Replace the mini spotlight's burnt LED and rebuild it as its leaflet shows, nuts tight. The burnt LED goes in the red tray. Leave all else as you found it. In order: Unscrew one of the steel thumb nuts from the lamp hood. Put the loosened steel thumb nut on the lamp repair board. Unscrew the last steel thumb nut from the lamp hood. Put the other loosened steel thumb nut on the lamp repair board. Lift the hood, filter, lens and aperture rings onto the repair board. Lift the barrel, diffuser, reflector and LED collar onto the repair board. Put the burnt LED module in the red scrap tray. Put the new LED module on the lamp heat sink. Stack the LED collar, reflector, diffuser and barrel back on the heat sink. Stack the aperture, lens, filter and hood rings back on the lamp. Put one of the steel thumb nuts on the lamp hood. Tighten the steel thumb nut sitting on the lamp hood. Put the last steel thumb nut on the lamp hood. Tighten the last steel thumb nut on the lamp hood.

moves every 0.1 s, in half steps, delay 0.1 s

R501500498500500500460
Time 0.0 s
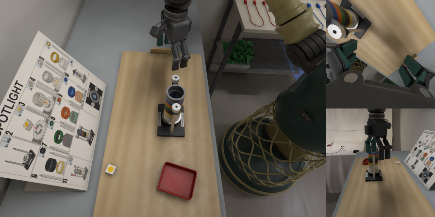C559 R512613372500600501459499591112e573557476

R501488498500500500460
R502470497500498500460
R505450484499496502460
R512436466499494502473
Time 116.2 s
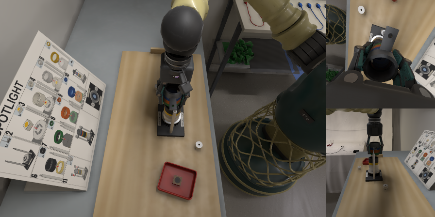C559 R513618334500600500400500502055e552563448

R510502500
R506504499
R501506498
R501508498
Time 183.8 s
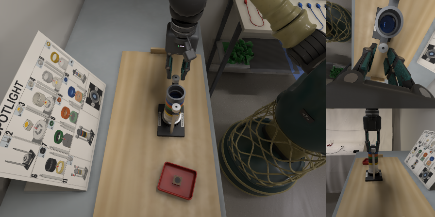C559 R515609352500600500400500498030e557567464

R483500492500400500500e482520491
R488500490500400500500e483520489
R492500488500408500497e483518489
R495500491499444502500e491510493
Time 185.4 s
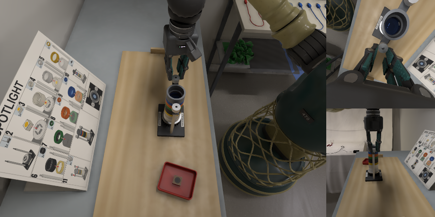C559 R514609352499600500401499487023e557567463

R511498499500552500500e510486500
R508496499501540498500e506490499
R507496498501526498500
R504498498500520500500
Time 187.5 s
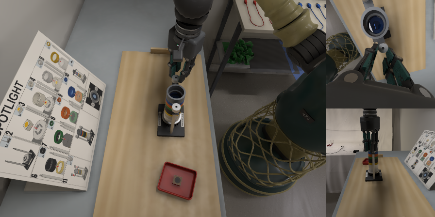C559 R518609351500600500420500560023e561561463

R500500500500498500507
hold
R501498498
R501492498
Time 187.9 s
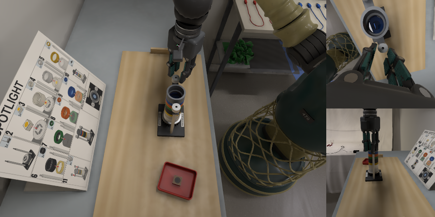C559 R518610351500600500419500559031e561561463

R501474498
R508454499e507488498
R533434501e514482501
R554428503500500500539
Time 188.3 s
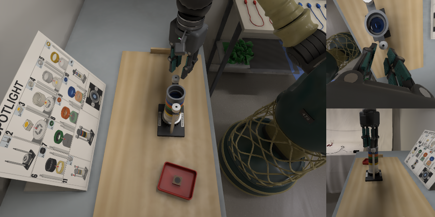C559 R519603351500600500419500559031e561559463

R567442503
R566464501
R548480500
R530490501
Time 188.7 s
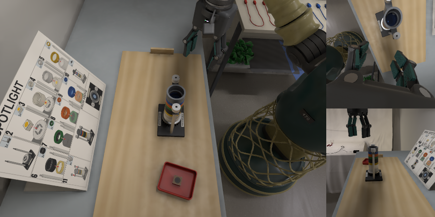C559 R533592352499600500419499559070e567554465

R516496500
hold
hold
hold
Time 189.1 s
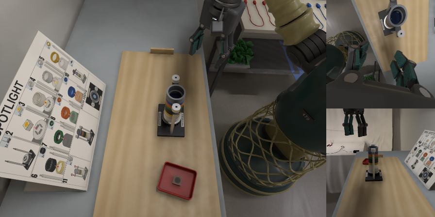C559 R536591352499600500419500559070e568553466

hold
hold
hold
hold
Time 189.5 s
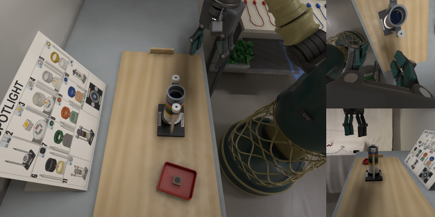C559 R536591352500600500419500559070e568553466

hold
hold
hold
hold
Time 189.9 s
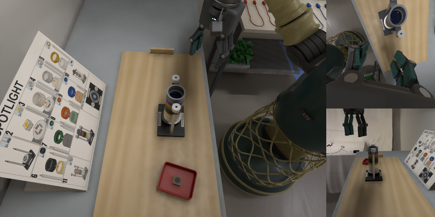C559 R536591352500600500419500559070e568553466

done
